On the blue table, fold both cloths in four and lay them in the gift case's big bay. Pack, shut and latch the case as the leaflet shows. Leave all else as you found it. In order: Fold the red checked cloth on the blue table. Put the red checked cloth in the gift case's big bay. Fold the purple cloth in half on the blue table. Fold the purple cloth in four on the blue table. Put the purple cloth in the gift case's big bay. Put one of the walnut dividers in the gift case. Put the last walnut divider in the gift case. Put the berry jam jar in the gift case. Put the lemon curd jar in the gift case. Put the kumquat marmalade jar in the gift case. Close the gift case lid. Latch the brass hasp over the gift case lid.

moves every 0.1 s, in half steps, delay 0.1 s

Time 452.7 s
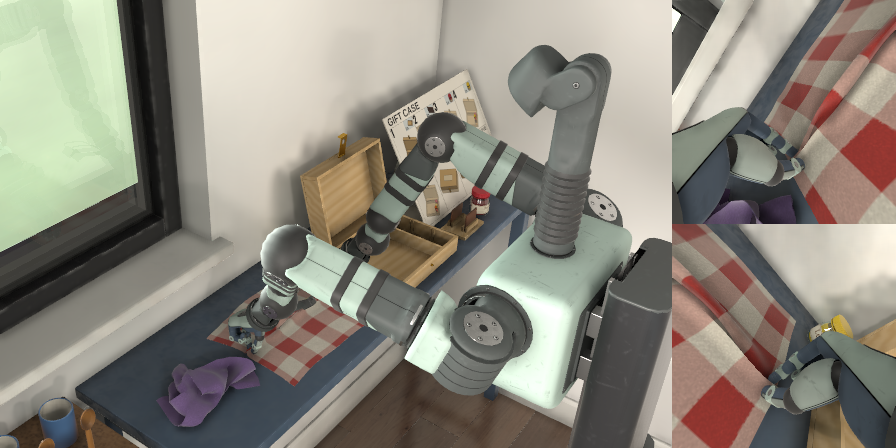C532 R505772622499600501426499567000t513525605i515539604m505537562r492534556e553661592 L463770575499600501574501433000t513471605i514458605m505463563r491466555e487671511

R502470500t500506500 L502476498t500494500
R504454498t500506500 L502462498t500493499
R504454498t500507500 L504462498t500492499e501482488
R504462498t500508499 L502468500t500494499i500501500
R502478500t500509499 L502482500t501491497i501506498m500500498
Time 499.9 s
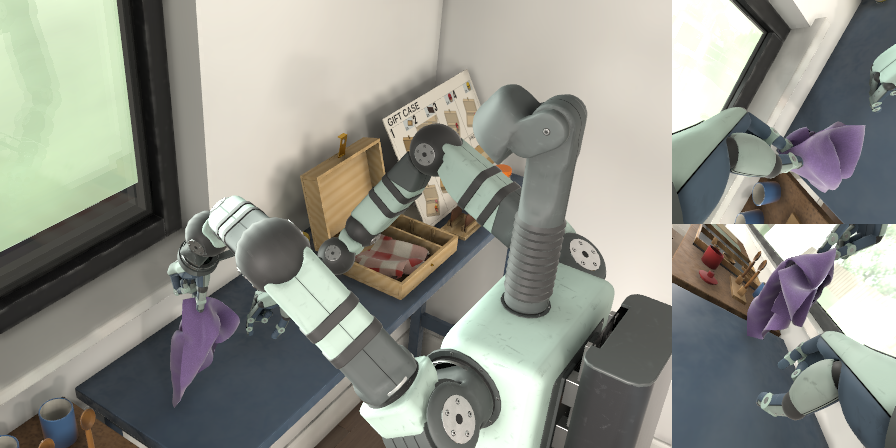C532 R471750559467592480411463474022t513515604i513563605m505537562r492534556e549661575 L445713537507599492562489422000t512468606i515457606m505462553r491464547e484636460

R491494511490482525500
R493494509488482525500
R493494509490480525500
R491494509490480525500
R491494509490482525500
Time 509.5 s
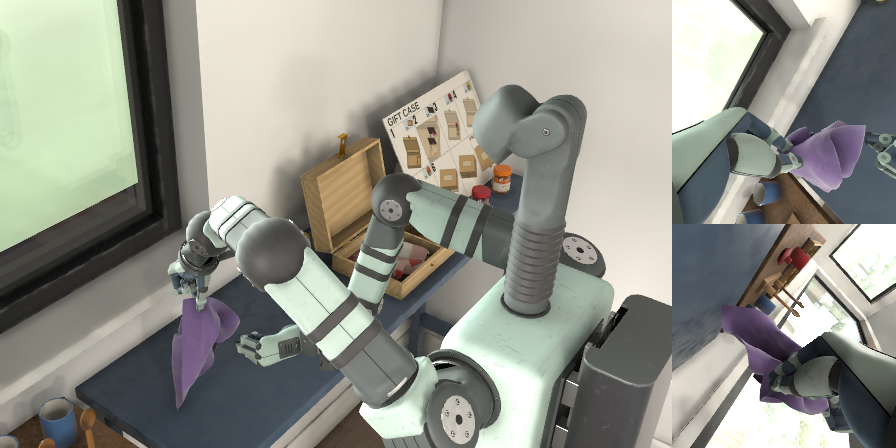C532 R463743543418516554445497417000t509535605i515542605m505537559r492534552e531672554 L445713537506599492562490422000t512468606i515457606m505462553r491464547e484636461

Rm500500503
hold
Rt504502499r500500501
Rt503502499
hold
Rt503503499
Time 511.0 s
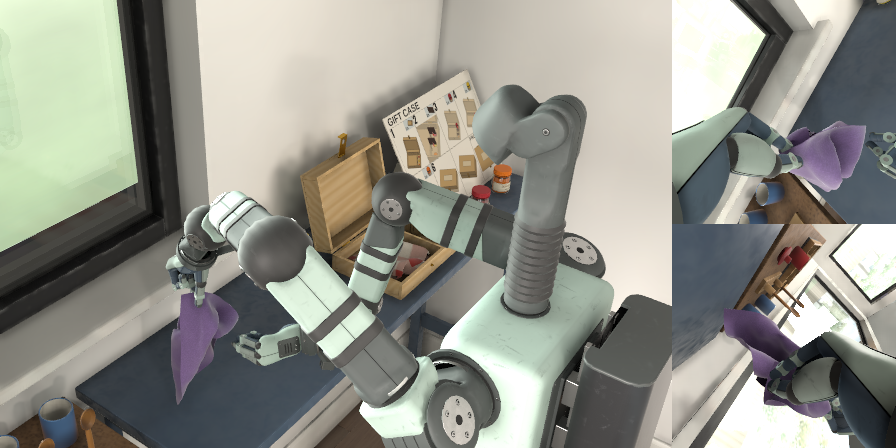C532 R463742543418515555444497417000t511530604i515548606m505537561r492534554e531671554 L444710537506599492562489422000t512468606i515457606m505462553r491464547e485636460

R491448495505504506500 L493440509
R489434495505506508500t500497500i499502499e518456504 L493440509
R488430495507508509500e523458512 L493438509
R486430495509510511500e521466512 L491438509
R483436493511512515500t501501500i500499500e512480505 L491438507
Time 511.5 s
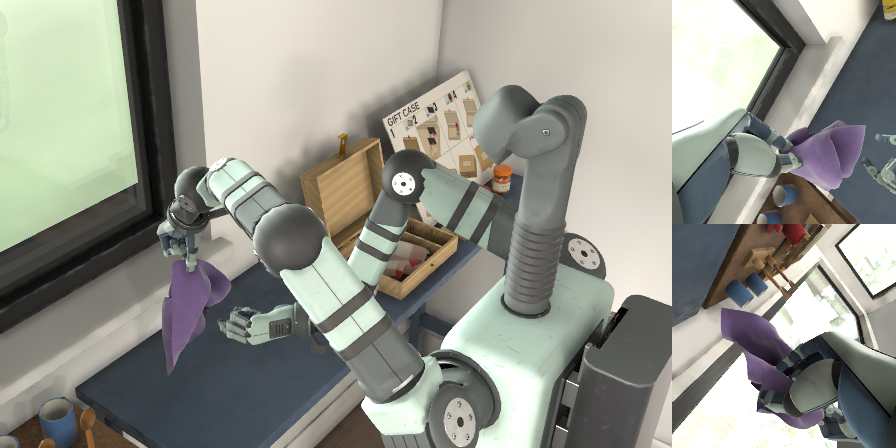C532 R459726542420506560440497420017t512519604i513559605m505537562r492534555e535661555 L442693539506599492562490422000t512468606i515457606m505462553r491464547e489633462

R481442490516514519500e502492496 L493438509
R479446488520516520500e495502486 L491438509
R479450488520516522500 L491440507
R479452490518516520500 L493442507
R481452492518516518500 L493448507
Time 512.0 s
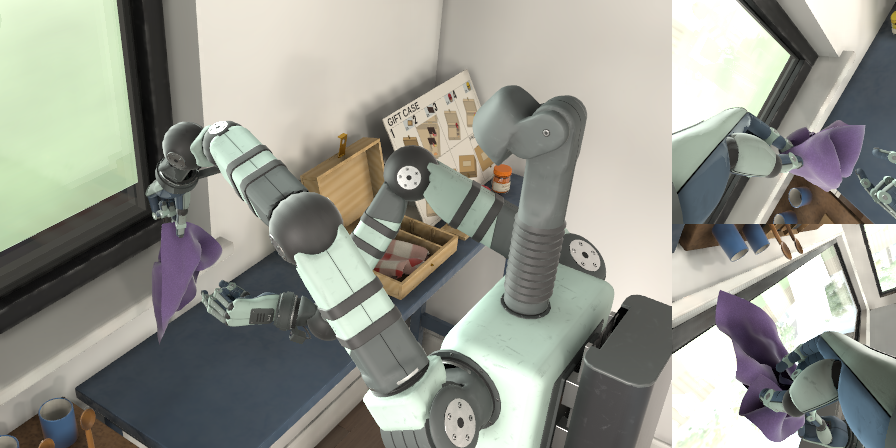C532 R453710539430482569430498429015t513520604i513559605m505537562r492534555e535658552 L438677542507599492562489422000t512468606i515457606m505462553r491464547e493632468

R486454497513512515500e497496490 L497460506
R490458499507506509500e504488498 L500474504
R494468501502502504500
R498478502
hold
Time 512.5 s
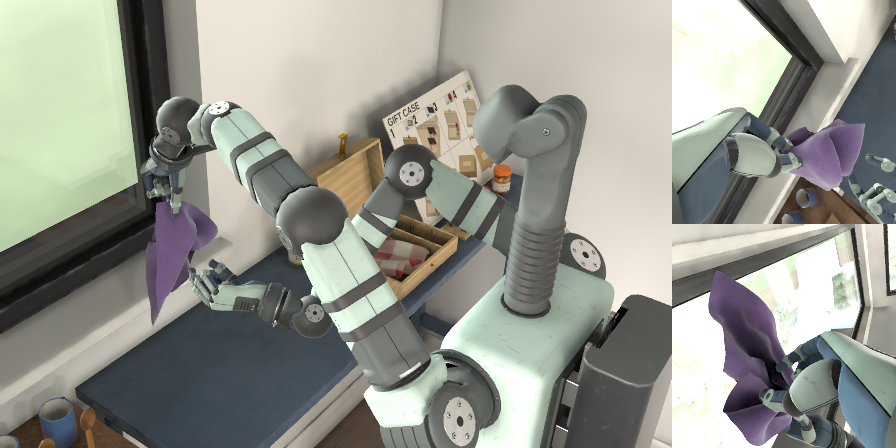C532 R449700539438469572425497434015t513520604i513559605m505537562r492534555e535656550 L437669543507599492562489422000t512468606i515457606m505462553r491464547e496633473

hold
hold
hold
hold
hold
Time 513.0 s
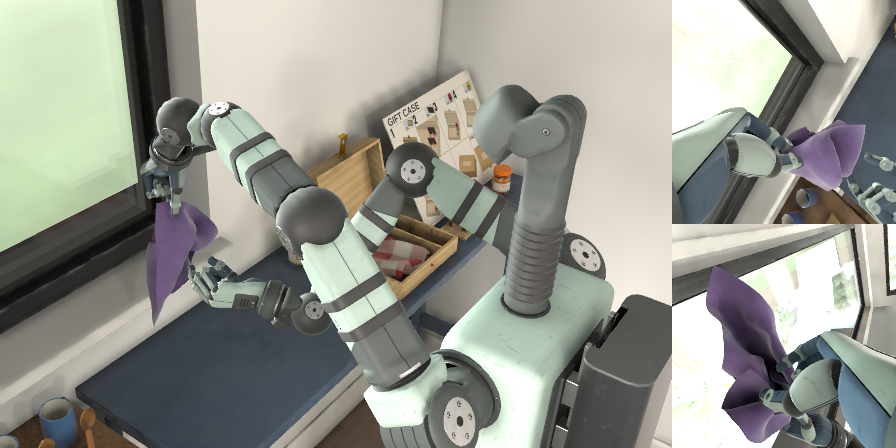C532 R449699539438469572425497434015t513520604i513559605m505537562r492534555e536656551 L437669543507599492562489422000t512468606i515457606m505462553r491464547e495633473

hold
hold
hold
hold
hold
R500496504502500502500
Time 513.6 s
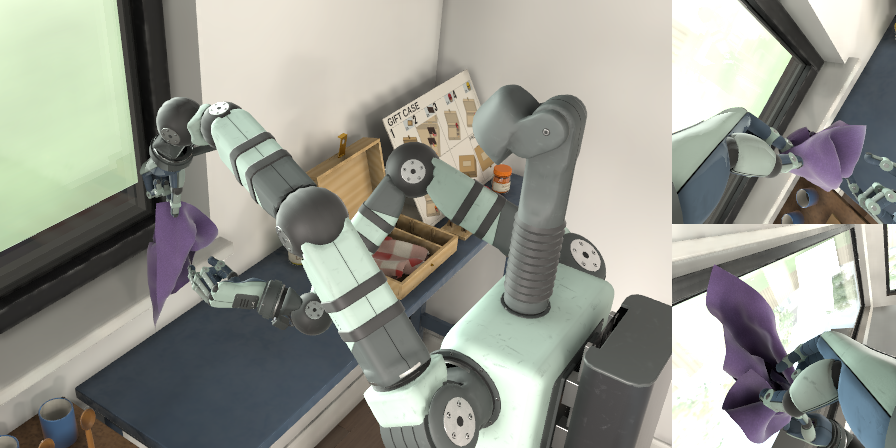C532 R449699539438469572425497434015t513520604i513559605m505537562r492534555e536656551 L437669543507599492562489422000t512468606i515457606m505462553r491464547e495633473

R497496510504500504500
R493498515504500504500
R493498517504500504500
R493498517504500504500
R493498517504500504500
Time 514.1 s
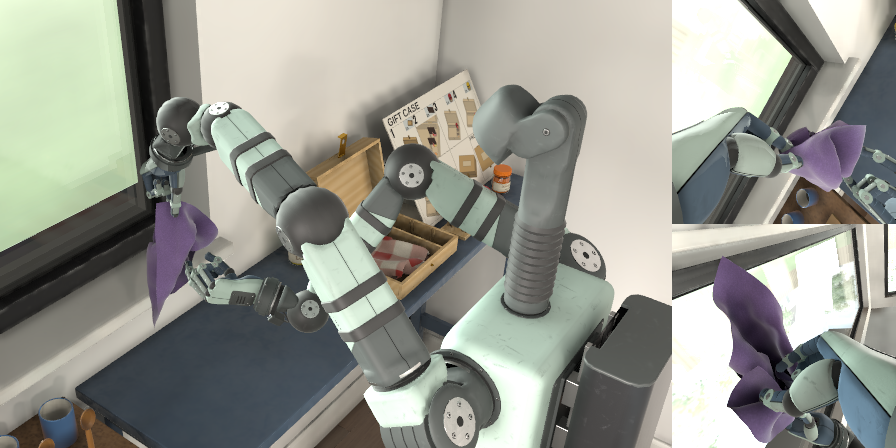C532 R447698542439465571425497434015t513520604i513559605m505537562r492534555e535655548 L437669543507599492562489422000t512468606i515457606m505462553r491464547e495633473

R495498514504500504500
R497496512504500504500
hold
R502498502
hold
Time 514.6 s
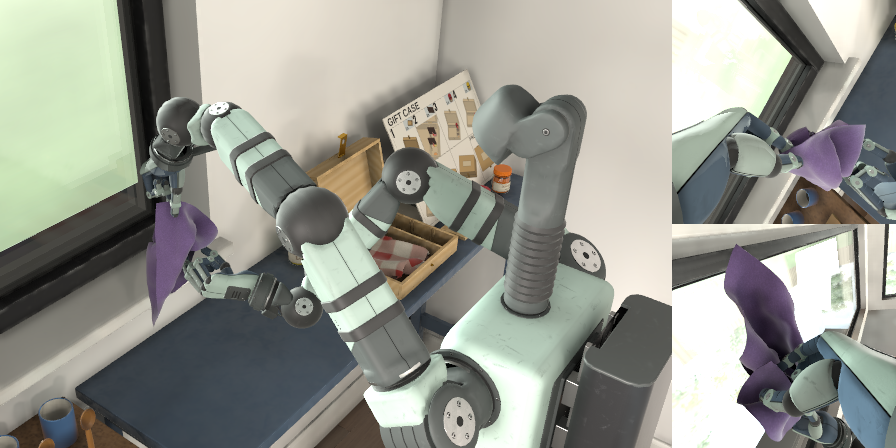C532 R446698545440461570425497433015t513520604i513559605m505537562r492534555e534656546 L437669543507599492562489422000t512468606i515457606m505462553r491464547e495633473

hold
Rt500503500i500497500
Rt500504500i500495500
Rt500504500
Rt500504500i500495500
Rt500504500i500495500
Ri500495500
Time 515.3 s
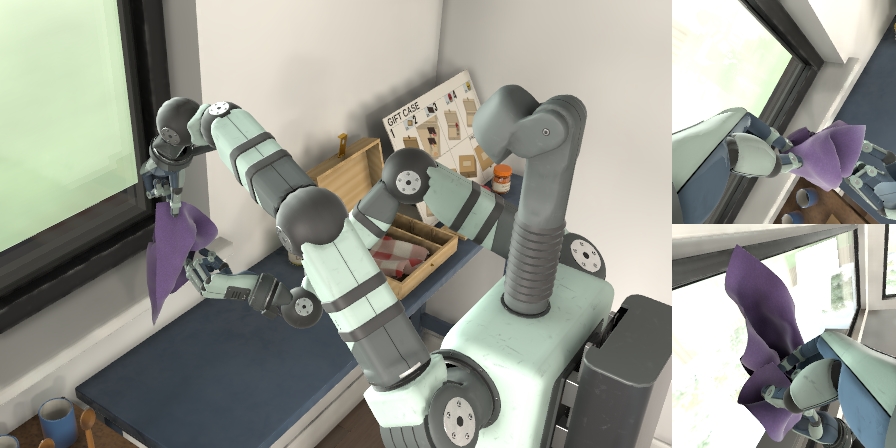C532 R446698545440461570425497433006t513525604i513552606m505537562r492534555e534656546 L437669543507599492562489422000t512468606i515457606m505462553r491464547e495633473

Rt500504500i501494500
Rt500504500i501494500
Rt500504500i501494500
Rt500504500i501494499
Rt500504500i501494498
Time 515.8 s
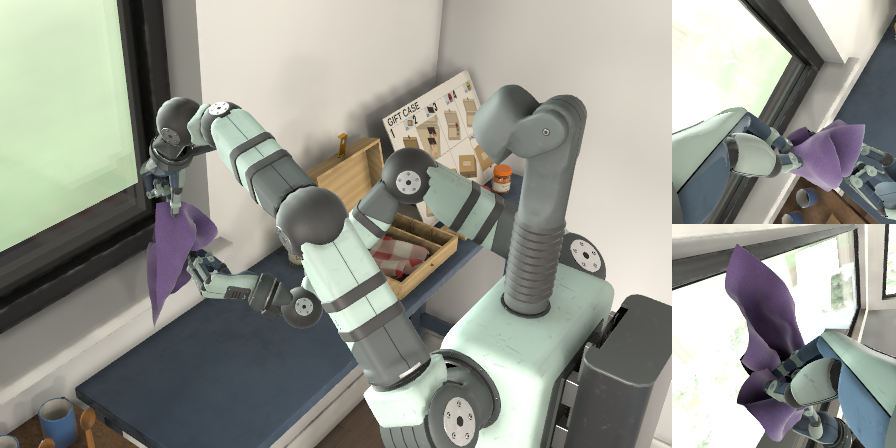C532 R446698545440461570425497433000t513530604i514545606m505537562r492534555e534656546 L437669543507599492562489422000t512468606i515457606m505462553r491464547e495633473

Rt500504500i501495498
R502498502t499505500i500496499
R502498504t500506499i500497499
R503498506t500508499i500496499
R503498506i500498499
R502498504t501509497i501495498
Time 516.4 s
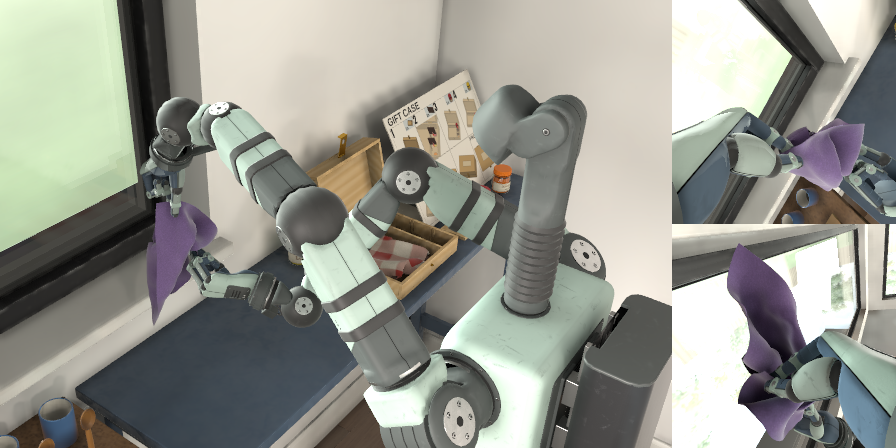C532 R445698546440461570425497433000t512532606i514543605m505537562r492534555e534656547 L437669543507599492562489422000t512468606i515457606m505462553r491464547e495633473

R502498504t501513495i502489496m500500497r500500498
R502498504t501513495
Rt501515496i502489496r500500497
Rm500500497
Rr500500498
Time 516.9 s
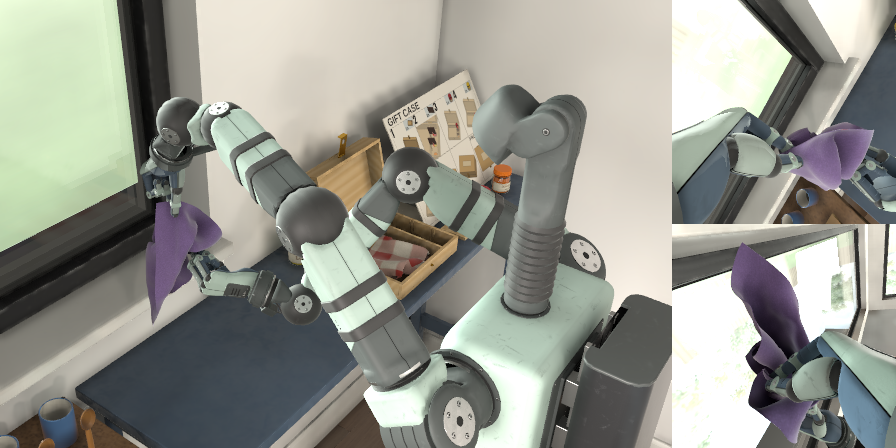C532 R445698547440461570425497433000t512534605i516541605m505537559r492534553e534656547 L437669543507599492562489422000t512468606i515457606m505462553r491464547e495633473

Rm500500497r500500498
Rm500500497r500500498
R504498500r500500498
R506498501m500500498r500500498
R512502505494498499500m500501498r500501498
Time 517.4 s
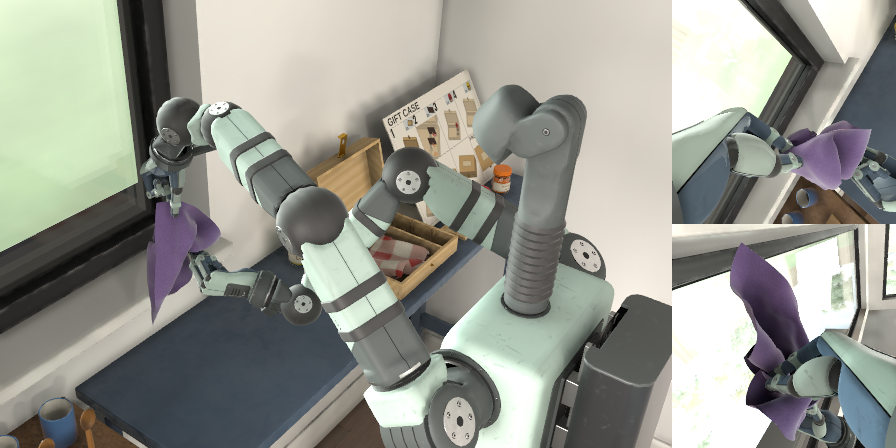C532 R445698547440461570425497433000t513534606i516542605m505537555r492534550e535655547 L437669543507599492562489422000t512468606i515457606m505462553r491464547e495633473

R523506510488496495500
R530508515485494491500r500501499 L504498500
R528508516485494491500r500501499
R521506510489496495500
hold
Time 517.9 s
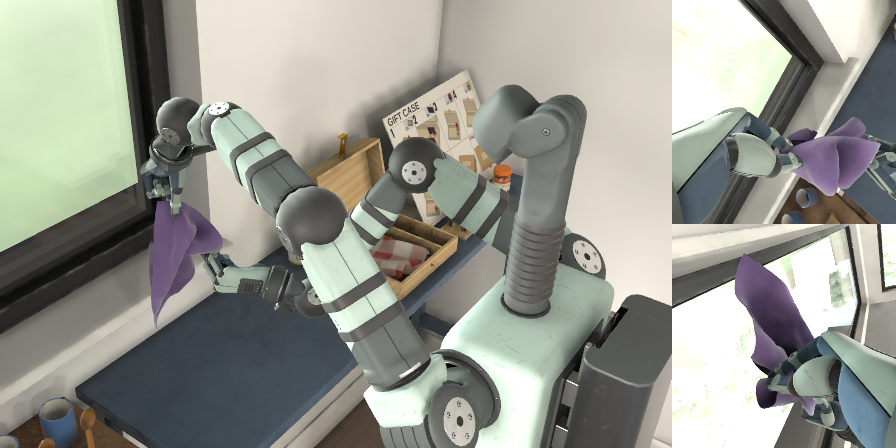C532 R451700551435473571428494431000t512534606i516541605m505538553r492535547e538651549 L437669543507599492562489422000t512468606i515457606m505462553r491464547e495633473

hold
R502500498500500500500
hold
hold
hold
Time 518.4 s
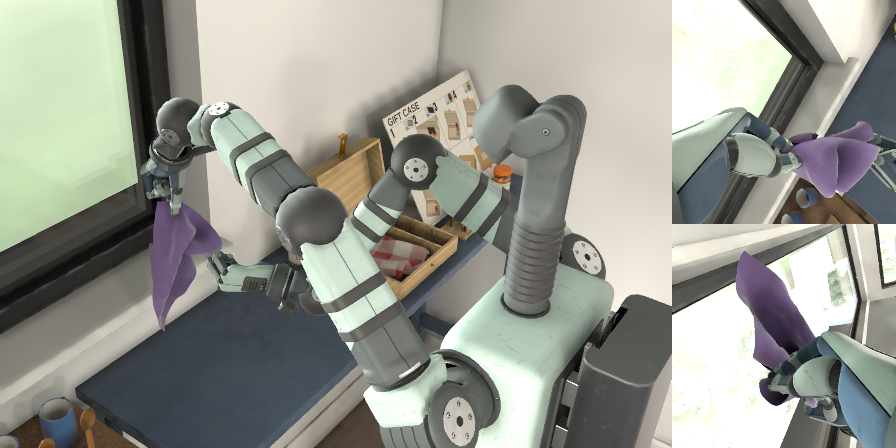C532 R451701551434474571428493431000t512534606i516541605m505538553r492536547e538651549 L437669543507599492562489422000t512468605i515457606m505462553r491464547e495633473

hold
hold
hold
hold
hold
